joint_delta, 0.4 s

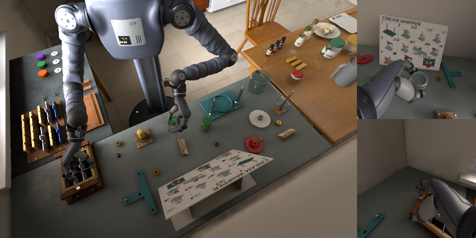R joints 23 22 -24 105 -4 -76 89, 628 -212 922, 48 32 -82, 63 -77 7, 60, tips 15 9 124, 23 84 126, 6 84 125, -10 41 66, -21 39 60. L joints 4 47 -43 138 -12 -74 121, 435 159 909, 47 -51 -72, -74 -67 0, 41, tips 16 -17 124, 24 -73 125, 8 -73 125, -10 -43 56, -22 -42 51. Torso joints 725. Base. Camera 835 191 1655, -50 -1 -86, 5 100 -4

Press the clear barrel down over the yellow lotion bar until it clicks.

R500500500500501500500501t500500500i500500500m500500500r500500499l500500499 L570386404476500495400486t506448476i497528491m498528488r500500500l501500501 B500500500
